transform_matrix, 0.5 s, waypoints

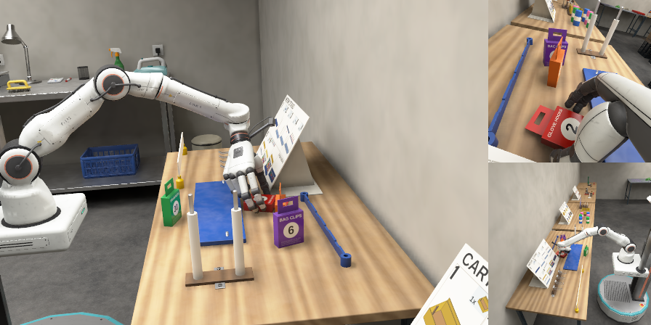R 774 -15 28, 33 -13 -93, -36 -93 0, 88, tips 21 12 177, 34 121 178, 9 121 178, -14 57 93, -31 56 85. Base. Camera 607 -1439 616, 8 95 -31, 99 -10 -5
matrix: 0.870 -0.364 0.331 0.774 -0.339 -0.931 -0.133 -0.015 0.357 0.003 -0.934 0.028; gripper: 0.088; thumb: 0.021 0.012 0.177; index: 0.034 0.121 0.178; middle: 0.009 0.121 0.178; ring: -0.014 0.057 0.093; little: -0.031 0.056 0.085
base: 0.000 0.000 0.000

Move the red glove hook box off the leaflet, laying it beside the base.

matrix: 0.868 -0.363 0.340 0.773 -0.339 -0.932 -0.130 -0.015 0.364 -0.003 -0.932 0.029; gripper: 0.078; thumb: 0.021 0.016 0.177; index: 0.033 0.115 0.178; middle: 0.009 0.114 0.178; little: -0.030 0.056 0.085
